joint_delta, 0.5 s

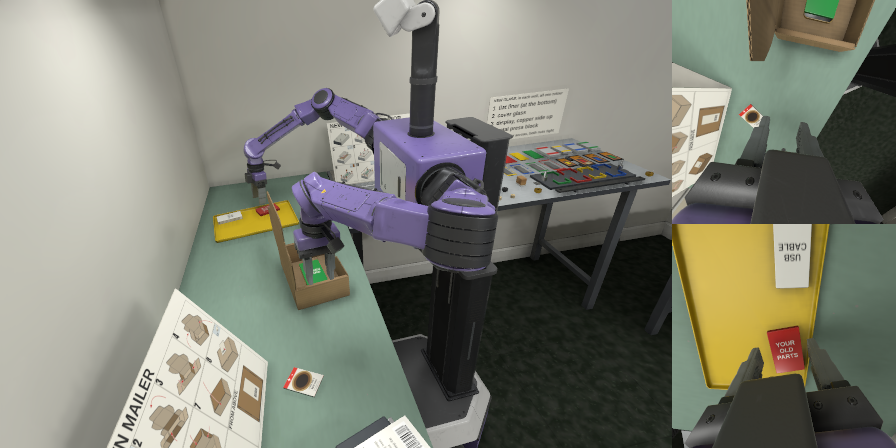R joints 128 61 16 73 -37 -65 -12, 511 -561 876, 8 2 -100, 33 -94 0, 64. L joints 130 60 58 133 -46 -96 11, 377 195 1011, 3 0 -100, -99 -11 -3, 40. Torso joints 754. Base. Camera 450 881 1555, -15 -85 -51, -97 22 -7

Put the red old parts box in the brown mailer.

R376486544455510574451499 L501500500500502499500500
